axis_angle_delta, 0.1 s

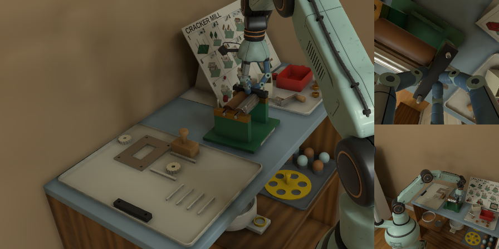R 258 -545 126, 5 8 -100, -33 -94 -9, 16, tips 0 -23 147, 9 8 144, -10 8 144. Base. Camera 113 622 713, 25 -82 -52, -97 -24 -9

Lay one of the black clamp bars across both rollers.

position: 0.0 0.0 -0.4; gripper: 0.1; thumb: 0.0 1.5 -0.7; index: 0.2 -0.8 -0.1; middle: -0.1 -0.9 -0.2
base: 0.0 0.0 0.0
